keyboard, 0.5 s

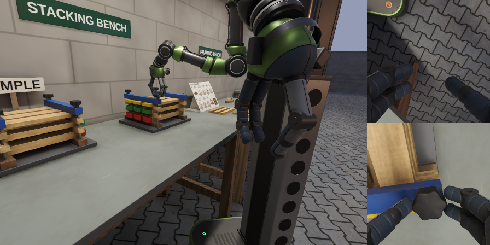R -137 146 1043, 1 100 -1, 78 -1 -63, 35, tips 0 -26 146, 12 26 147, -12 25 147. L 120 95 258, 0 100 0, 26 0 -96, 37, tips 0 28 145, 12 -26 146, -12 -27 147. Base. Camera 354, 1 28 96, 100 -4 0

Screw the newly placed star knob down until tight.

R> f1 e6 x20 thumb 0 16 -6 index 0 -12 -4 middle 0 -13 -4
